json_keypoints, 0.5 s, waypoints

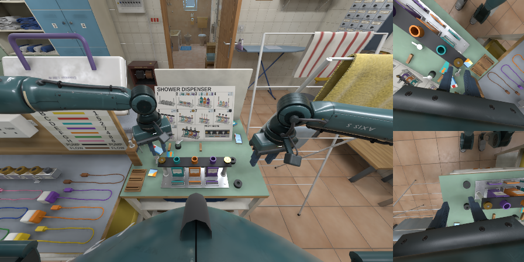R 363 -219 186, 1 1 -100, -17 99 0, 46. L 415 139 179, -1 1 -100, -43 90 1, 26. Base. Head 0 44. Camera 112 0 565, 72 0 -69, 0 -100 0
{"right": {"points": [361.6, -219.4, 306.0, 368.3, -251.0, 185.9, 357.1, -186.1, 186.2]}, "left": {"points": [415.7, 138.3, 299.2, 404.5, 159.8, 179.4, 424.6, 118.1, 179.0]}, "base": [0.0, 0.0, 0.000], "head": [-0.002, 0.760]}

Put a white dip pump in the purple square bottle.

{"right": {"points": [361.2, -222.7, 305.3, 367.6, -255.2, 185.3, 355.1, -190.5, 185.2]}, "left": {"points": [415.3, 138.0, 298.5, 391.2, 139.5, 178.7, 437.4, 137.7, 178.3]}, "base": [0.1, -0.1, 0.000]}
